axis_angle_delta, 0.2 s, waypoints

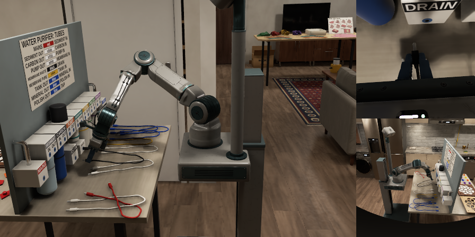R 579 128 67, 45 2 -89, 6 -100 0, 13. Base. Camera 22 1564 768, 10 -94 -33, -100 -9 -4

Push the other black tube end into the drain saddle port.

position: 1.8 -1.8 0.2; rotation: 0.00 -0.02 -1.00 3.6; gripper: 0.0
base: 0.0 0.0 0.0
